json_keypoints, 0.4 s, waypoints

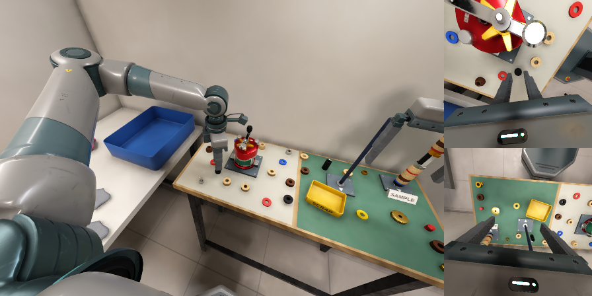R 586 -247 993, 0 0 -100, 0 100 0, 128. L 521 248 832, 0 0 -100, -79 -61 0, 33. Base. Camera 131 37 1318, 66 33 -68, 44 -90 0
{"right": {"points": [585.7, -246.9, 1112.6, 585.5, -320.8, 992.6, 585.5, -172.8, 992.7]}, "left": {"points": [520.2, 248.2, 952.4, 499.6, 231.6, 832.5, 541.5, 263.8, 832.4]}, "base": [0.0, 0.0, 0.000]}

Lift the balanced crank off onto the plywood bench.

{"right": {"points": [584.7, -247.2, 1112.5, 584.5, -321.4, 992.6, 584.6, -173.4, 992.4]}, "left": {"points": [529.7, 229.5, 1052.4, 505.4, 237.8, 932.5, 553.2, 221.7, 932.3]}, "base": [-0.2, -0.6, 0.000]}
